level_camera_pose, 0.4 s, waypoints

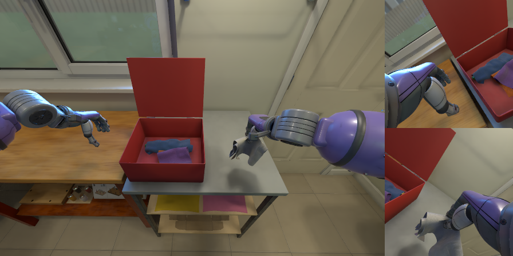R 209 383 374, 0 98 18, -1 -18 98, 0, tips 14 38 125, 20 53 126, 3 53 126, -13 46 120. L -341 386 385, 8 100 0, -1 0 -100, 60, tips 15 -10 124, 21 -85 126, 4 -84 125, -13 -85 121. Base. Head 0 42. Camera 1442, 0 67 74, 100 0 0
R552596343500598518499482598000t500500500i500500500m500500500r500500500 L415596346508600500499500400060t500500500i500500500m500500500r500500500 B500500500 E500500

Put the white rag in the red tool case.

R548591346500599511499489599000t502524490i500484494m501492496r500499500 L415597346
